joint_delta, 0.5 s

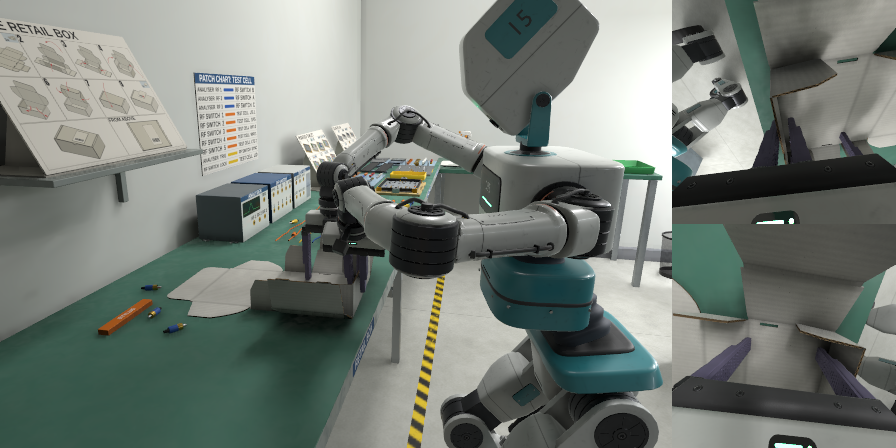R joints 117 17 -124 87 -61 68 -27, 492 -89 15, 0 0 -100, -99 10 0, 120. L joints 94 37 -91 108 -77 67 -26, 424 24 41, 0 -43 -90, 100 -8 4, 16. Torso joints 227. Base. Camera 351 1033 461, 11 -96 -26, -99 -12 -1

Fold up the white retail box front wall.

R492498496499496494498501 L481506493499504497485484 T499 B500500500
